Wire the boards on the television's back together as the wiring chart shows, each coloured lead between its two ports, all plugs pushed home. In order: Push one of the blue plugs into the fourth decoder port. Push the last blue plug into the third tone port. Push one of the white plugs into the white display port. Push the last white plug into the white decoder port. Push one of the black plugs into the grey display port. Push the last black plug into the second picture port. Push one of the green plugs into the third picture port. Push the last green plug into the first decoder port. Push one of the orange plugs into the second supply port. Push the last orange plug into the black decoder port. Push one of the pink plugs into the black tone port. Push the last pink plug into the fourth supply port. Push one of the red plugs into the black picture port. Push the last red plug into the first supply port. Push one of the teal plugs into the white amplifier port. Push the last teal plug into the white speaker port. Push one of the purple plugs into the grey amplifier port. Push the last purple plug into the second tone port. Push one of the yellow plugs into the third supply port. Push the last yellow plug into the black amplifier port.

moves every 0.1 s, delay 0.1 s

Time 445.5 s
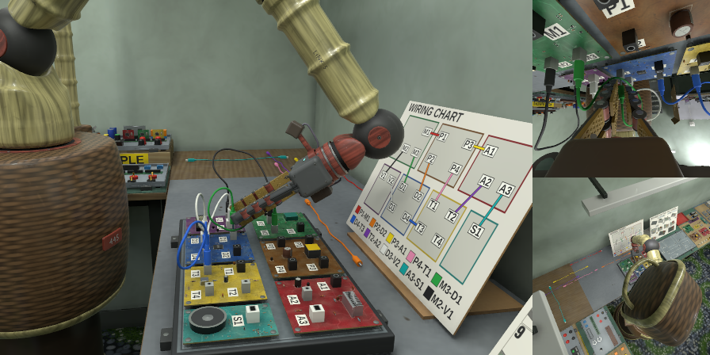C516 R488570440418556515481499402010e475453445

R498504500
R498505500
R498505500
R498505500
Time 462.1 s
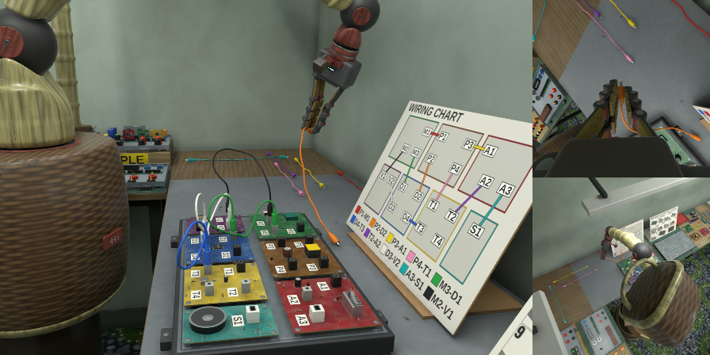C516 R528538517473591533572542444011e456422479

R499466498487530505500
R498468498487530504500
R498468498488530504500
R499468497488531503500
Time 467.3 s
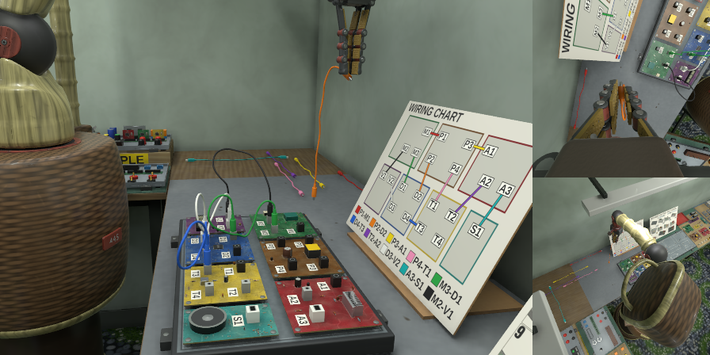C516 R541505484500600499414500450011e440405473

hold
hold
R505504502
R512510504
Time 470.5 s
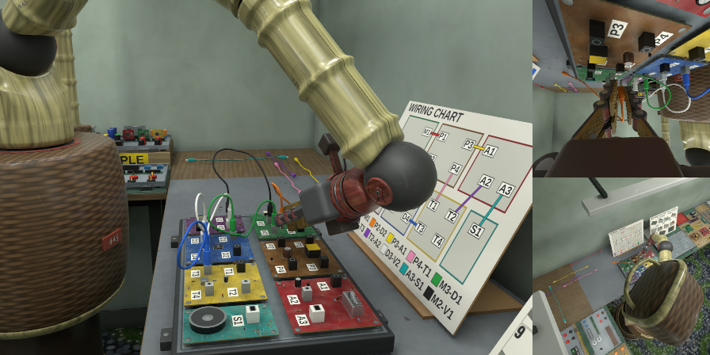C516 R508568429457547577413501451011e470464415

hold
hold
hold
hold
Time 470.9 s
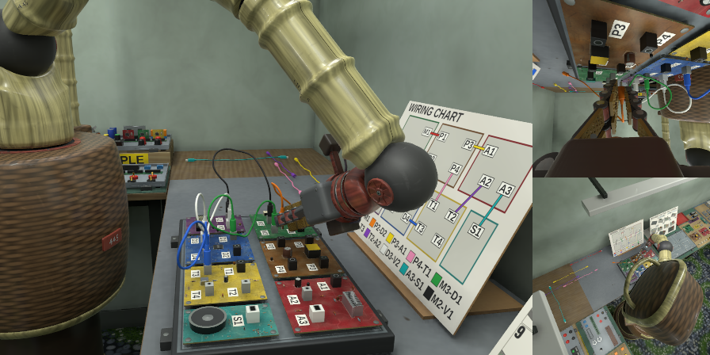C516 R508568429457547577413501451011e470464415

hold
hold
hold
hold
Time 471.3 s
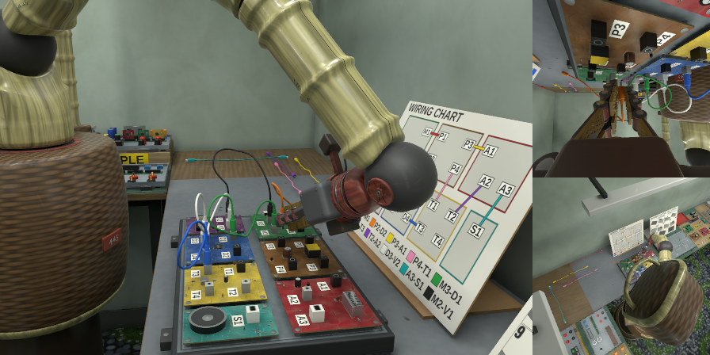C516 R508568429457547577413501451011e470464415

R499499500500500500490
R499501501499500500500
R498503501
R498503502498501500500
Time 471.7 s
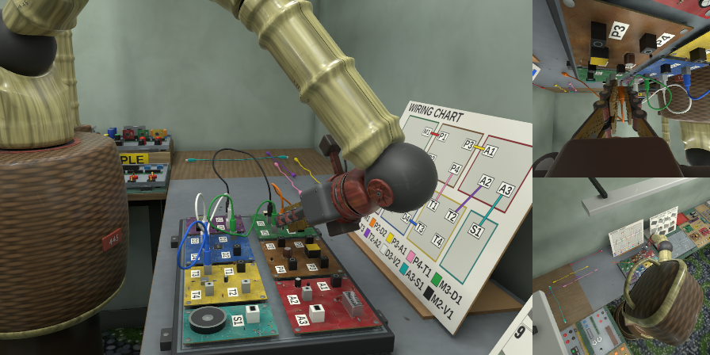C516 R508569429457548577413501451011e470464415

R498504502
R499503501
R499504501
R499503500
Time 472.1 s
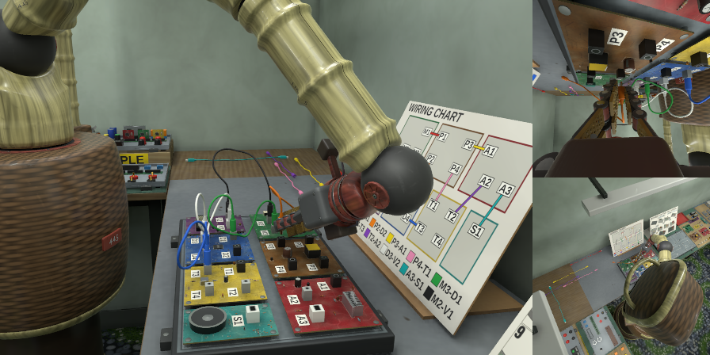C516 R508571429458549576413500451010e470464415

R499503501
R499503501
R499504501
R499506501
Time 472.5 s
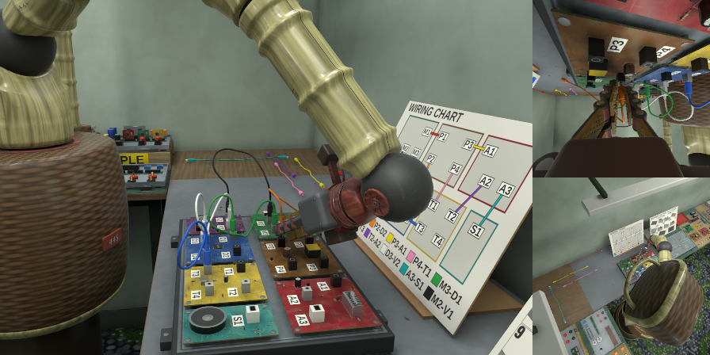C516 R508573429457549576413500451010e470466415

R499507501
R499508501
R499508501
hold
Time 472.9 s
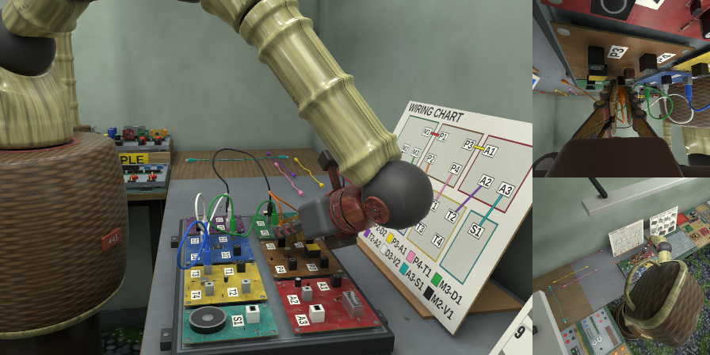C516 R508574429457548577413500451010e471469414

hold
R499501501
R499498500498500499511
hold
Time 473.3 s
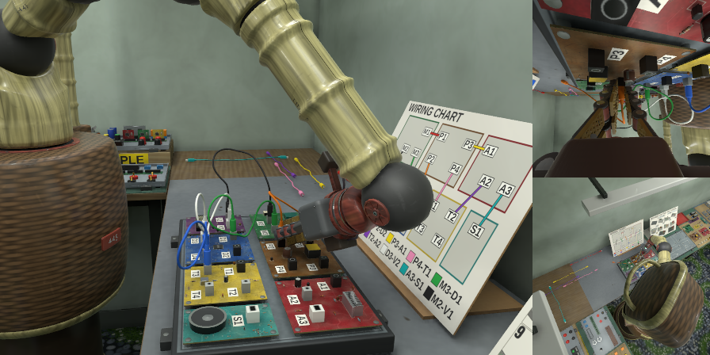C516 R508574429457548577413500451010e471469414

hold
hold
hold
hold
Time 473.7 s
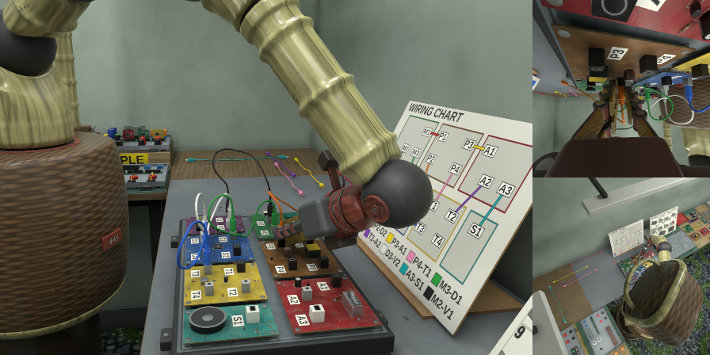C516 R508574429457549576413500451014e471467415

R499497500
R502492495
R506486488
R509474484
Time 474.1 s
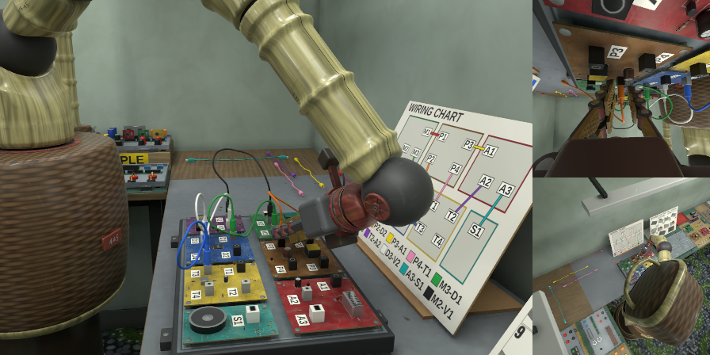C516 R508573428458549576413500451021e470467414

R508463483
R506449487
R502440494500499499500
R501436501501495493500
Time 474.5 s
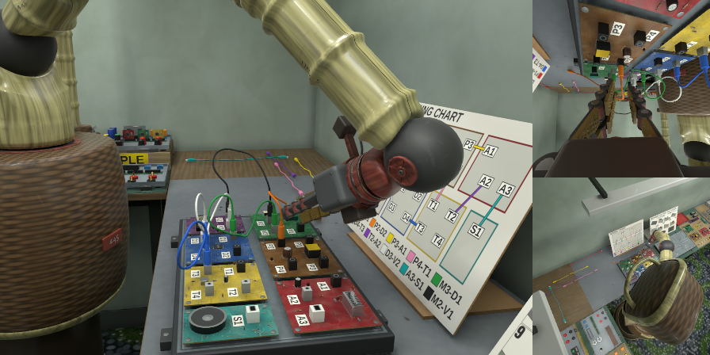C516 R512558421458549576413500452021e468460413

R502439507501491487500
R506449519501488482500
R510461532501485479500
R512476542501482477500
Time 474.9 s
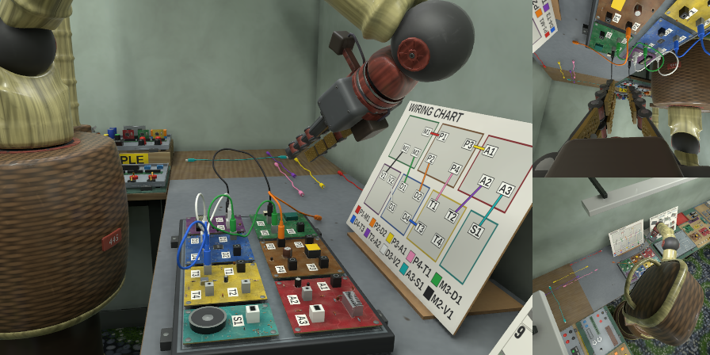C516 R514533424459556572420516442021e462441420

R514488545501481476500
R514498545501480477500
R514503543501480477500
R512510540501479477500
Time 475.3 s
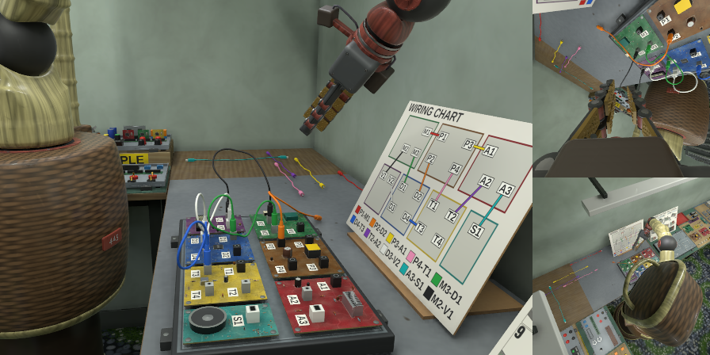C516 R520528443462570561450540423021e459429435

R510516536501479477500
R508523532500478477500
R508528528500477478500
R507531525500477479500
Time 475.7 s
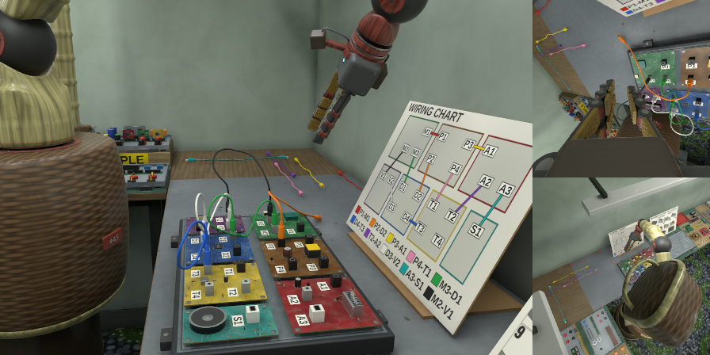C516 R525535459469581550493551414021e458424447

R507533524500477479500
R506535524499477479500
R505537525499477480500
R505539526498477481500
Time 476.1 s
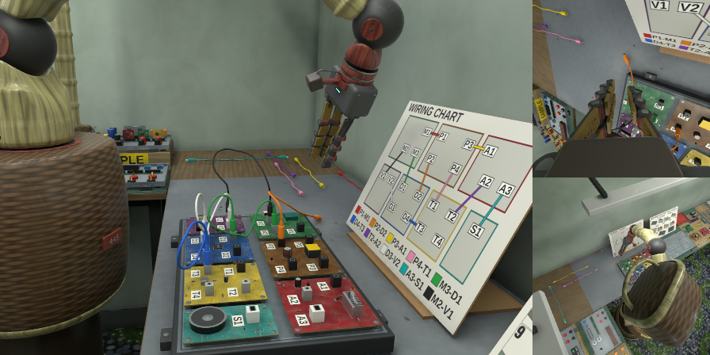C516 R529550471479589541539546420021e458426455

R504542525498478483500
R502542521499484487500
R499538517499490492500
R497530511
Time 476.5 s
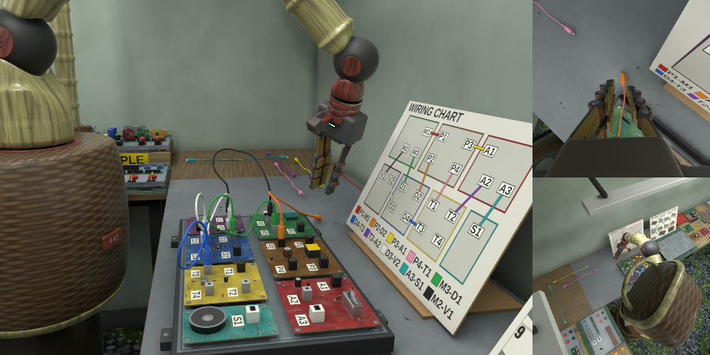C516 R531569482489593534571532437021e461432462

R497521507500499498500
R497510503
hold
R498498499
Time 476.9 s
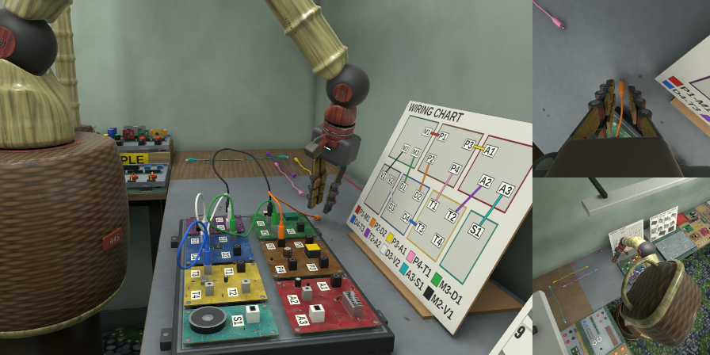C516 R530579486490594533575529441021e464437465

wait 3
R499498499
hold
hold
R499500499
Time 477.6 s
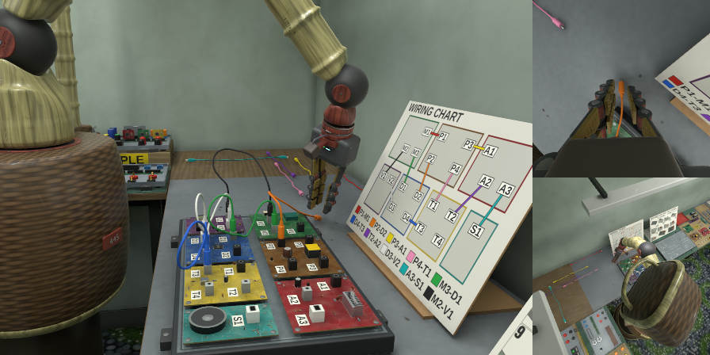C516 R530579486491594533575529440021e464437464

R499503500501501499500
R498505501
R497505501
R498505502
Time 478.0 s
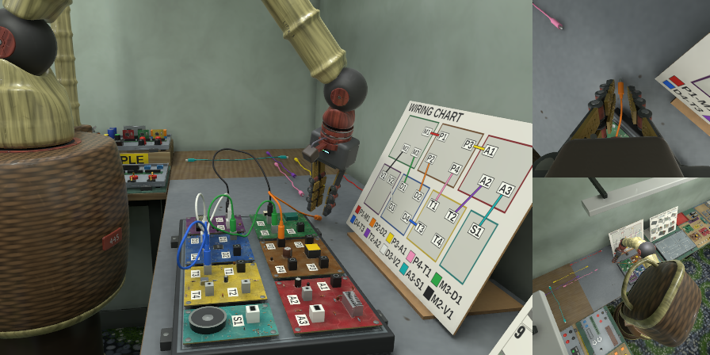C516 R530581486492594534575529440021e464438464

R498506503
R498506503
R498505502
hold
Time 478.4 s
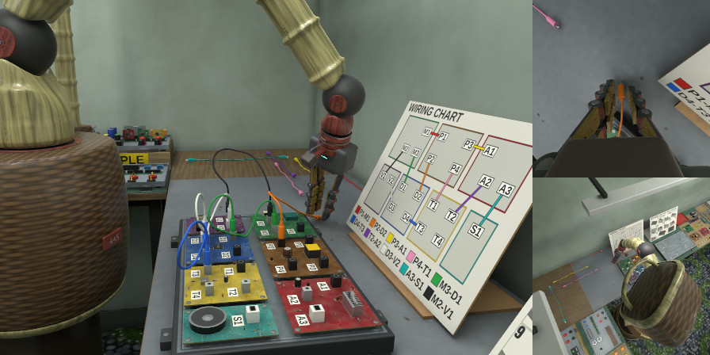C516 R529584487492594534575529440021e465440465

R499499500
R499498499500500500486
hold
hold
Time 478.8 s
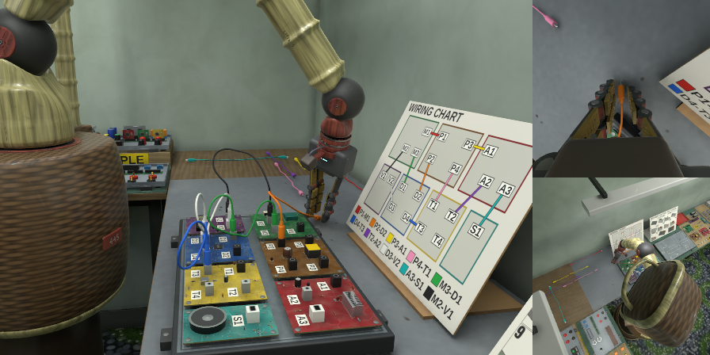C516 R529585487491594534575529440021e466440465

hold
hold
hold
hold
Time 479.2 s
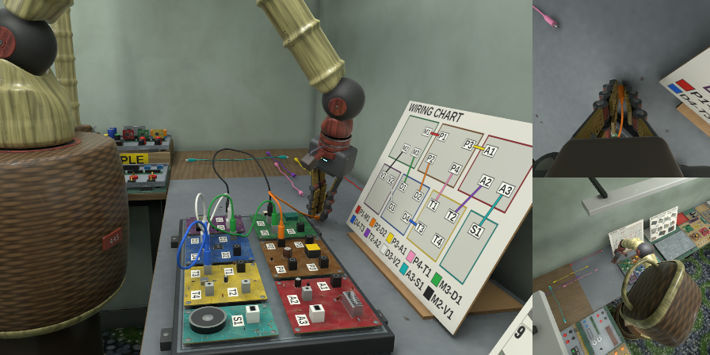C516 R529585487491594534575529440011e466440465

hold
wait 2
R498489499
R497479497
R495467494500501501500
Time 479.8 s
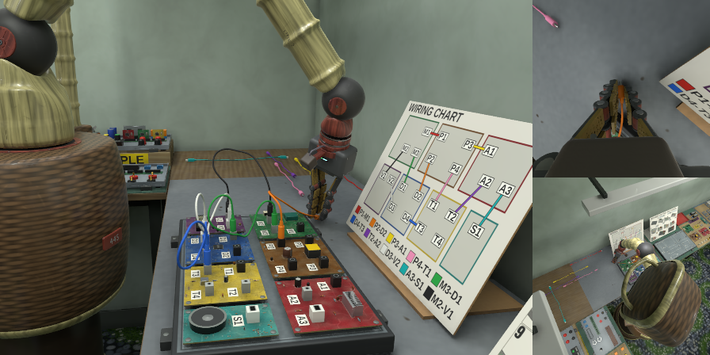C516 R529584487491594534575529440010e465439465

R493460491501504504500
R492452486501510508500
R489448481500515513500
R488446479500518516500
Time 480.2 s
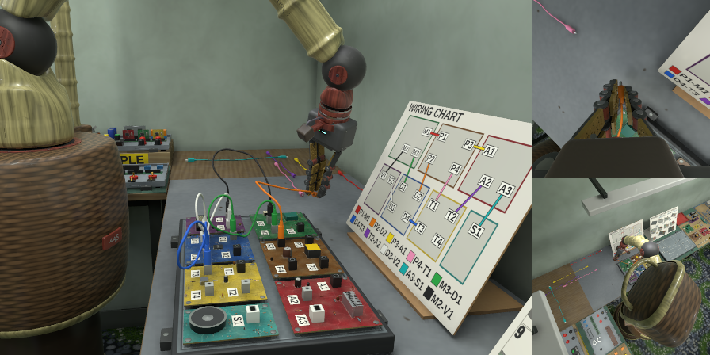C516 R527568484489593535568533434010e459429463

R487447479500519517500
R487449480500520518500
R487452479499521520500
R485456475499521520500
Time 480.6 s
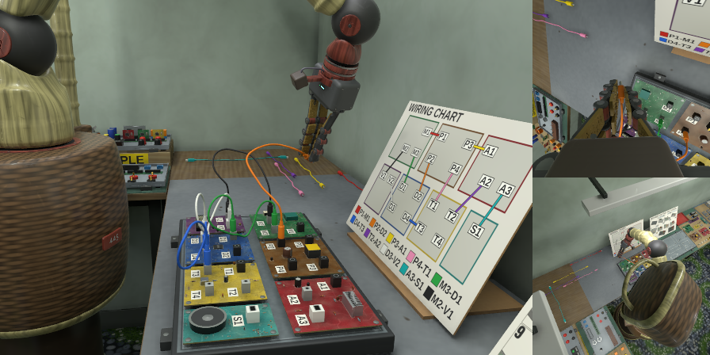C516 R522545475479589540537545419010e452420458

R482462470498521520500
R478470465498521521500
R475479461498521522500
R473489457497520522500
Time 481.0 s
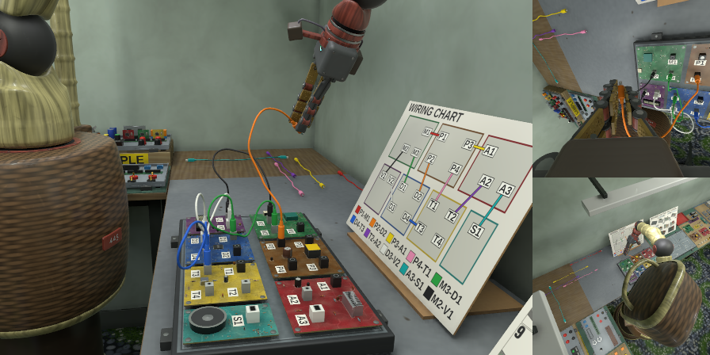C516 R515529463467583546496547412010e450416451

R473496456496519522500
R472499455496519522500
R470501454496518522500
R469505454495517522500
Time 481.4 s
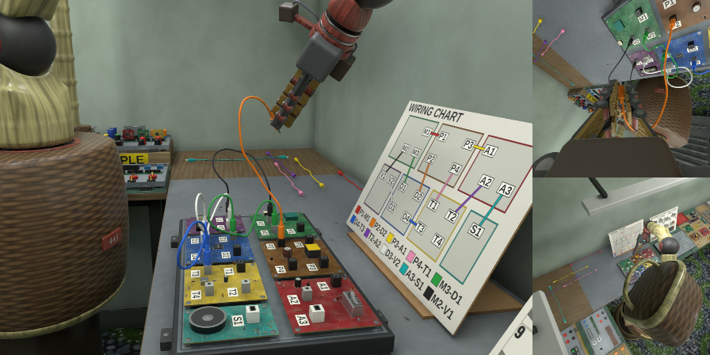C516 R504526444457573553456535417010e450419439

R471511455495516521500
R476526462495515520500
R482541471496513519500
R488554484497509515500
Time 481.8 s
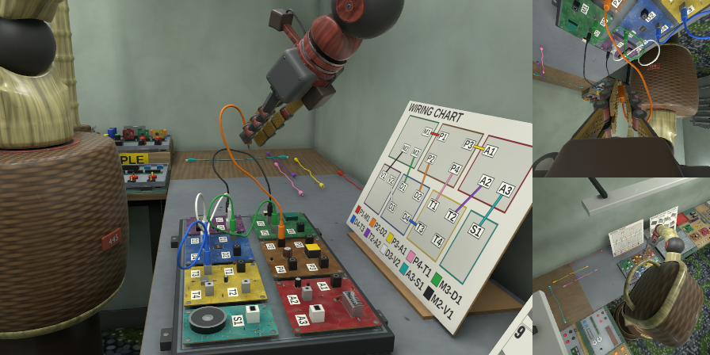C516 R492532426451563561430512430010e452426426

R495558493497506509500
R497554499497503504500
R497545500
R497534500
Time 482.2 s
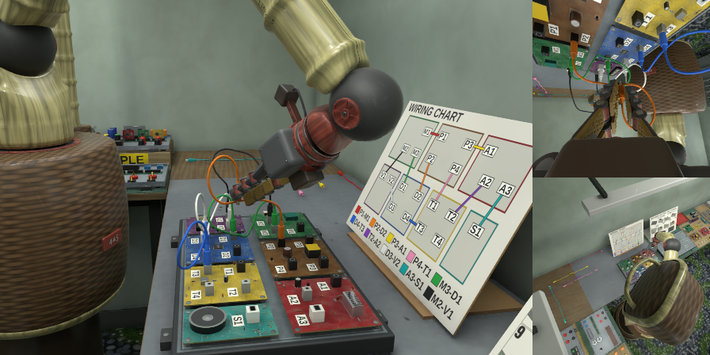C516 R490556421447556564422498437010e460444417

R498523500
R499511500
R499503500
hold
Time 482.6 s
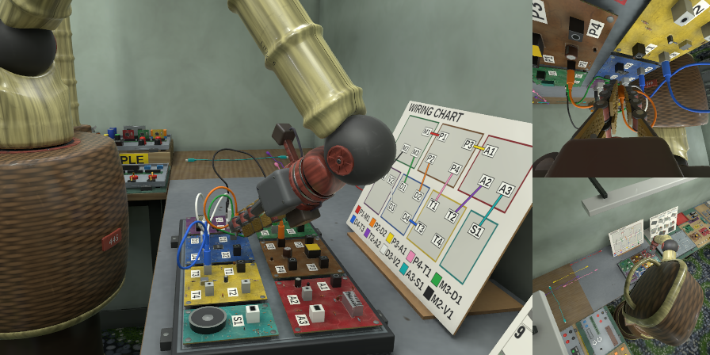C516 R489567420447557563422498437010e463451415

hold
hold
hold
R500499502
hold
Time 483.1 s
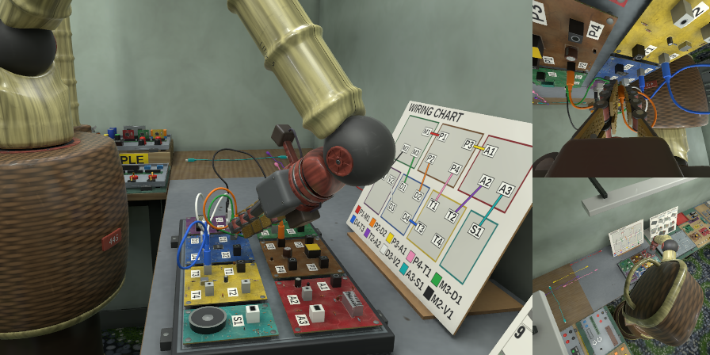C516 R489567420447557563422498437010e463451415

R499498502
hold
hold
hold
R499500501500501500490
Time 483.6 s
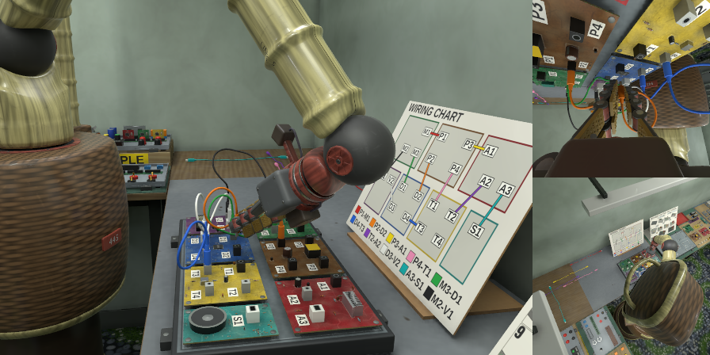C516 R489567421447557563422498437010e463451416

R499503501498501499500
R498504501
R499504501497500498500
R499504500
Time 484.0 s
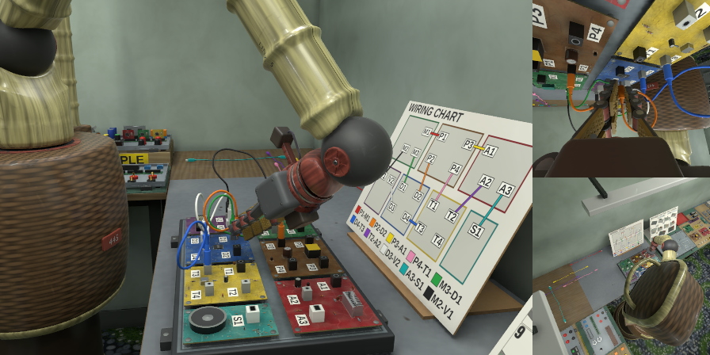C516 R489569421448558563421497438010e463451416

R499503500
R499503501
R499504501
R499504501
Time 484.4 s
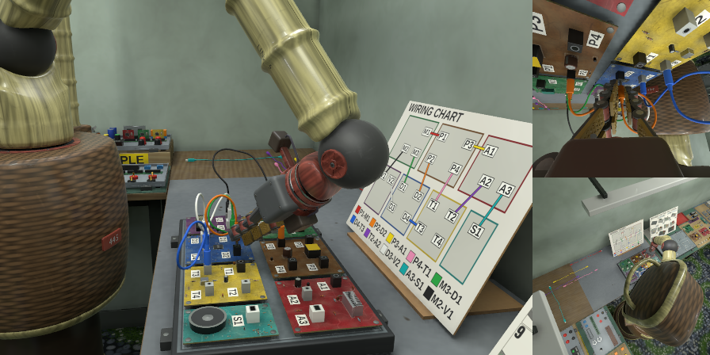C516 R489571421449560562421497438010e463451416

R499504501
R499505501
R499507501
R499508501
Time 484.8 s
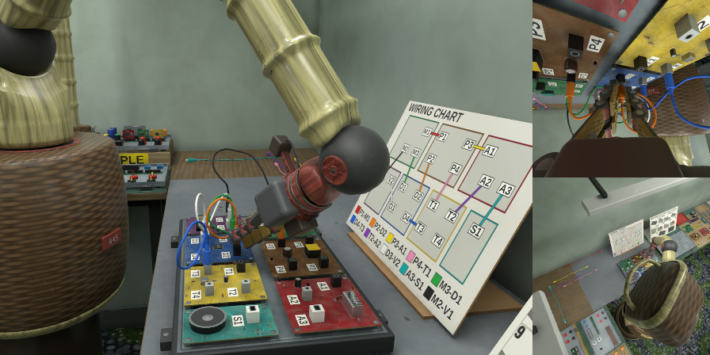C516 R489572421449559562421497438010e464453415

R498508501
R498505501
hold
hold
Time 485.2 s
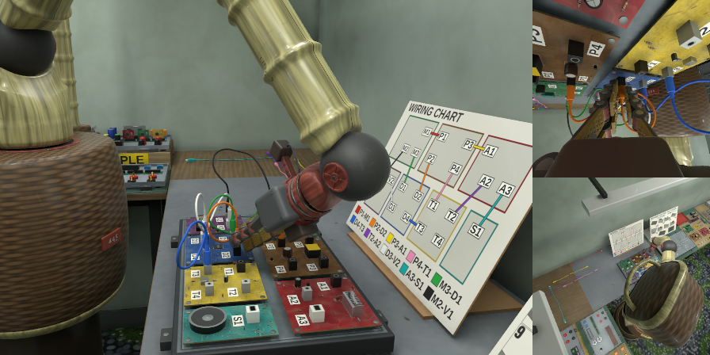C516 R489573421449559562421497438010e464455415

R499502501
R499500501498500499511
R499499501
hold
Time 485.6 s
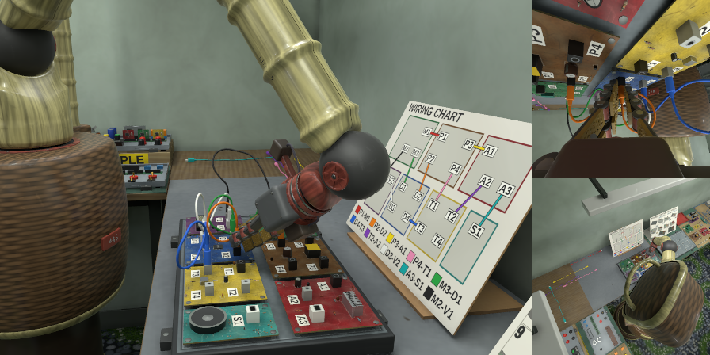C516 R489573421449560562421497438010e464454415

hold
hold
R499499501500500500500
hold
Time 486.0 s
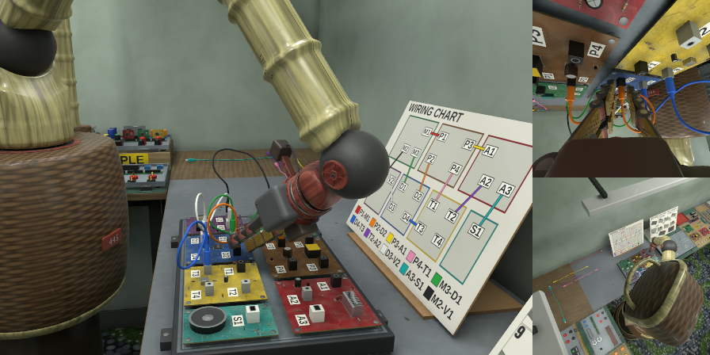C516 R489574421449560562421497438021e464454415

hold
R499497500
R503491495
R507483490
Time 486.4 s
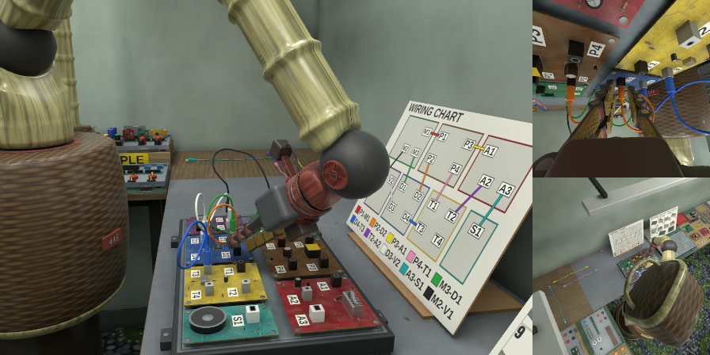C516 R489573421449560562421497438021e464454415

R510471487
R511459487
R508446490
R504439496499500501500
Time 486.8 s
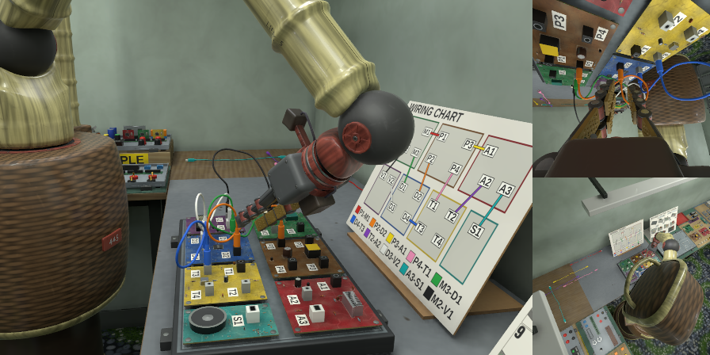C516 R494559415449560562421497438021e462449415

R502435504493499504500
R503438513487497507500
R506451531482496509500
R509468547480496509500
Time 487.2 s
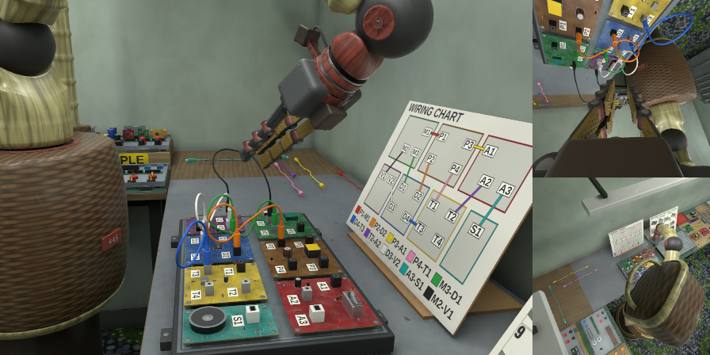C516 R495533417444565552423484438021e457432423

R512483557479497507500
R512492560478497506500
R510497560477497503500
R509498559476498501500
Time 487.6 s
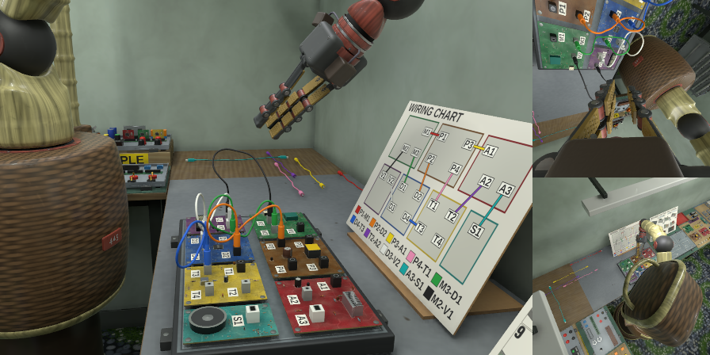C516 R501527442435572525430456444021e458423444

R509497557476498498500
R509497557477498495500
R508498557477499492500
R507499557478499490500
